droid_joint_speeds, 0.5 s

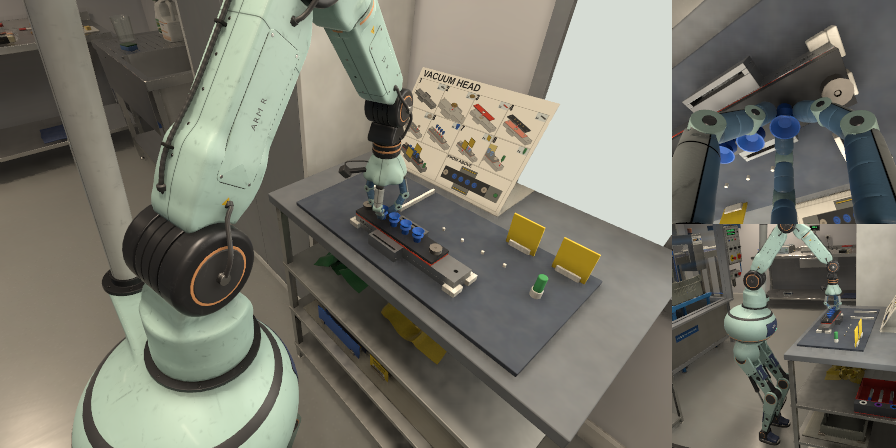R joints -13 24 111 -4 38 -13, 432 102 78, 1 -1 -100, 87 50 0, 19, tips 0 -16 145, 16 9 145, -15 9 145. Torso joints 282. Base. Camera -92 -391 597, 48 62 -62, 78 -62 -2

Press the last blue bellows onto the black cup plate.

[0.00, 0.04, 0.00, 0.00, -0.05, 0.00, 0.98, 0.000, 0.000, 0.000, 0.000, 0.000, 0.000, 0.000, 0.000, 0.000, -0.001, 0.000, 0.000, 0.000]
